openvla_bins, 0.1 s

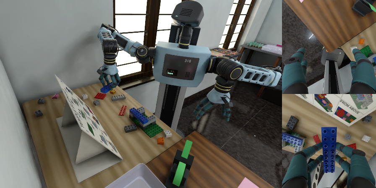R -173 -47 890, -10 84 54, -88 -32 34, 25, tips 19 -20 130, 19 21 131, -19 21 130, -19 -20 130. L 315 95 714, -8 84 53, -100 -6 -5, 112, tips 19 66 131, 19 -66 131, -19 -66 131, -19 66 131. Base. Camera 624, 8 -84 -53

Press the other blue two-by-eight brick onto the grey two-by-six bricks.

141 133 127 130 111 118 23 128 128 128 128 128 128 128 128 128 128 128 128 128 128 128 128 128 128 255 128 128 128 128 128 128 128 128 128 128 128 128 128 128 128
